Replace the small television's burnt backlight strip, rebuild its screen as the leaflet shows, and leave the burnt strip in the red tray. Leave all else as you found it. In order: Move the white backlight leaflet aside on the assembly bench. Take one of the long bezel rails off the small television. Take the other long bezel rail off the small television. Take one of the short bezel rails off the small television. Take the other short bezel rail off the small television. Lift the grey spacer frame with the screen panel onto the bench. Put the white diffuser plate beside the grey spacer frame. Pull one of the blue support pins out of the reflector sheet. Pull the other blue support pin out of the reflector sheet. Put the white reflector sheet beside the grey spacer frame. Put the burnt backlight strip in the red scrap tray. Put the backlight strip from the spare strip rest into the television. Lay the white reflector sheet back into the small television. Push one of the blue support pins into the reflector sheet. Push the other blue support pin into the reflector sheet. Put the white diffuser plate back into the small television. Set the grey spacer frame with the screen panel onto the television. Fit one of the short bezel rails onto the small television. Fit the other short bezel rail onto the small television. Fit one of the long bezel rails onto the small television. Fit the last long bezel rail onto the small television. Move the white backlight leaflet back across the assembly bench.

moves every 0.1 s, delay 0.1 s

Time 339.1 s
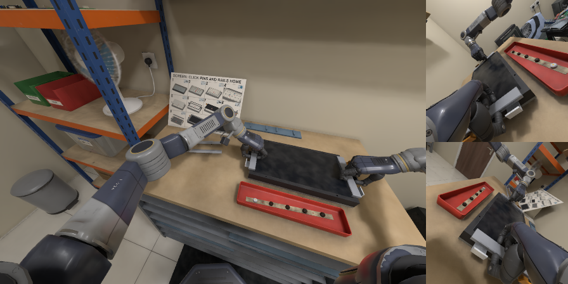C543 R626618324486599506406485530012t519529605i519566606m506545563r490543556l478542551e623578252 L542618353518598498407518533012t517472605i517434607m506455563r490457556l478458551e455575314

R499507498t500513495i500485495 L498508501t501486495i503516494
R499503498t499511496i499487496 L499504500t501488496i502514495
R499500499t501511496 L499501500t501489496i502513495
R499498500t501510496i502488496 L499499500t501490496
R499497500t501509496i502489496 L499498500i502511496
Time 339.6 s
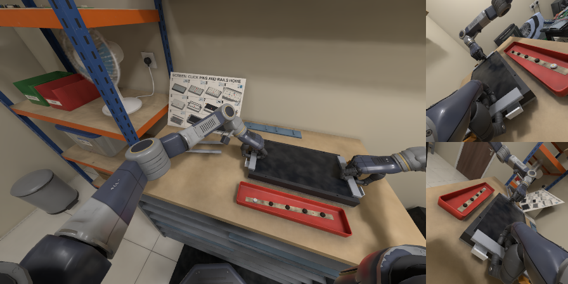C543 R625617323486599505406486530012t517528606i517566607m506545563r490543556l478542551e622577251 L542617352517599497407517533012t517472606i517435608m506455563r490457556l478458550e454574313

Ri502490496 L499498500t501490496
L499499500
R499500499t500507497i501493497 L499500500t500493497i501508497
Rt500502499i500498499 Lt500497499i500503499
Rt500499500i500501500 Lt500501500i500499500
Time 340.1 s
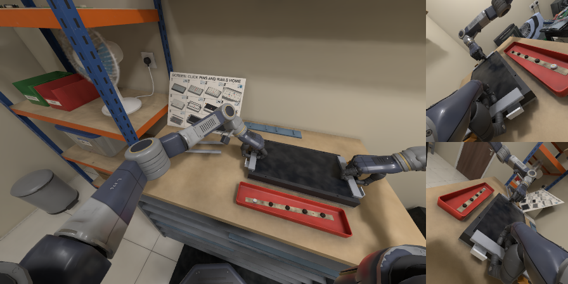C543 R625617323486599505406486530012t518528607i518565608m506545563r490543556l478542551e622577250 L542617351516599497407516533012t518472607i518436608m506455563r490457556l478458550e453574313

Rt500498500i500502500 Lt500502500i500498500
Rt499496501i499504500 Lt499504501i499496500
Rt499495500i499505500 Lt499505500i499495500
Ri499505500m500499505r500498504l500498504 Li499494499m500501505r500502503l501502503
Rm500498507r500499504l500499503 Lm500502507r500501503l501503504
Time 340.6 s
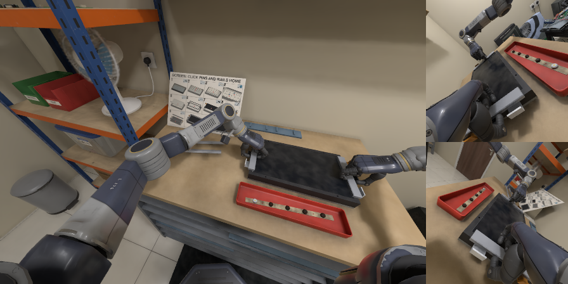C543 R625617323486599505406486530019t517523607i517569608m506545563r490543556l478542551e622577250 L542617352517599497407517533019t517477608i517431608m506455563r490457556l478458550e453574313

Rt500499499m500498508r500498507l501498506 Lt500501499m500501509r500502506l500501504
Rm500500506l500499503 Lm500500506r500501504l500501503
R499500499m500501504r500500504 L498500498m500499504
R498495499m500501503r500500502l500500502 L498496498r500500502l500500502
R496490500t500501500i500499499r500500503l501500503e502492500 L497491499500499500500t500499500m500500502r500501504l501500504e499491501
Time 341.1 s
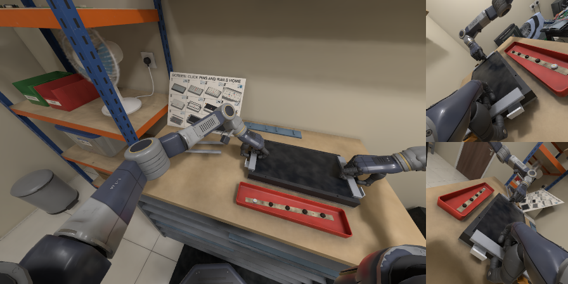C543 R625617323486599505406486530021t517522606i517572608m506543573r490541564l478539556e622577250 L541617351516599497407516532022t517479606i517428607m506457573r490459562l478461556e453574313

R489487504500503499500t500503500i500497499m500501500r500499501l501500502 L490486501501496501500t500497499i501503499m500500501r500501503l501500503
R480487509499506498500t500502500i500499500m500500501r500500501l500500502 L482486504501492502500t500498500i500502500l501500502
R469491515499509496500t500502499i500497499m500500499l500500501 L472491509500487503500t500498500i500502500m500500499
R461497519498511496500t500499500i500500501m500500501e500501496 L466497511500484504500m501500500
R457500520498512496500t500500501e500499499 L463501512500483505500t500498500i501502500m500500499e464492498
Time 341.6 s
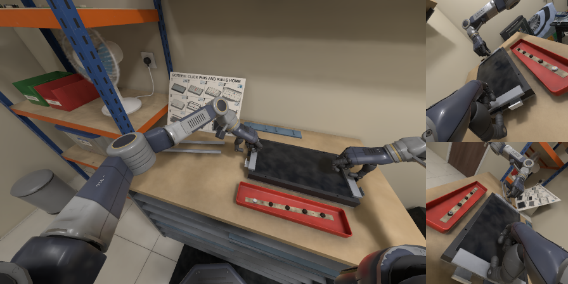C543 R615611328491600504409490539017t517524606i517569607m506544574r490540566l479539560e622575248 L532611355513599500402512518018t517476606i517430607m506457574r490460566l479461559e444570314

R457499521498513496500t500500501i500501501e500498503 L463502512500482505500t500501500i500500501m500500501e467490497
R458499521498513496500e500496508 L463502512500482505500t500501500e469490495
R457500521498513497500e500493513 L463502512500482505500e472490494
R457500522498513497500e499490518 L462502512499483505500e474489495
R457499522498512496500e498489523 L462501512499483505500
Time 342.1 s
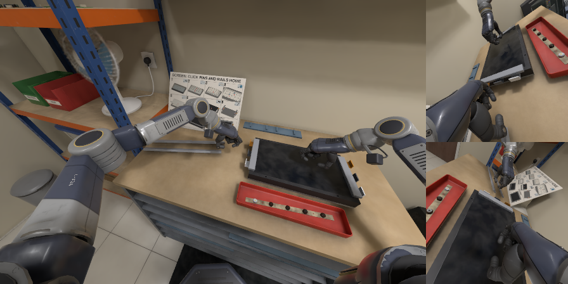C543 R593611340499600500420499560018t517524607i517570608m506544575r490541566l479539560e623573250 L512612362503600503401503484018t517476606i517430608m506457575r490460566l479461559e425565312

R457498521498512496500e497486526 L463501513498482504500
R457499521498513497500e495482530 L463502513498482504500
R458499521497513497500e492481534 L463502512498482505500
R458498521497513497500e489479538 L463501513498483505500
R457499521497513498500e484479540 L462502513497483504500
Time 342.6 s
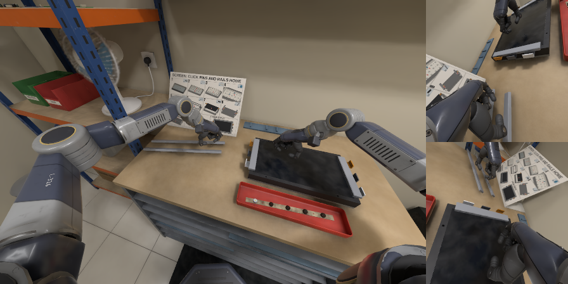C543 R570610352505600494437508577018t517524607i517570608m506544575r490541566l479539560e621565265 L492612369494600498412494453018t517476606i517430608m506457575r490460566l479461559e414559308

R457499522497513498500e480481541 L462502513497482504500
R458499522497513498500e474483544 L462501514497482504500
R458500521496512498500e471485542 L462502513497482503500
R458501521496512498500e466488542 L462502513497482503500
R458501522496513498500e462489540 L463502513496483503500
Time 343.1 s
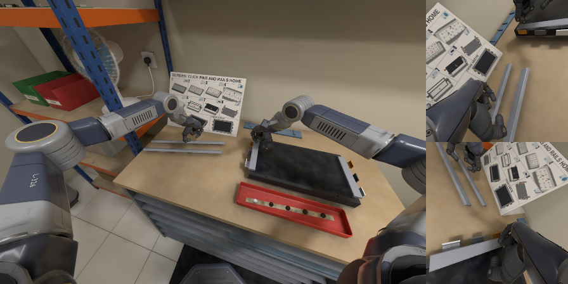C543 R547610364507599485457517589018t517524607i517570608m506544575r490541566l479539560e609555287 L472613377489599489434485427018t517476606i517430608m506457575r490460566l479461559e409555305

R459502521496513498500 L463502513496483503500
R459502522497513498500 L463502513496482503500
R459503521496512499500 L462501513496482502500
R458504521496512499500e449498528 L462501513495482502500
R459506521496513499500 L462502513495482502500
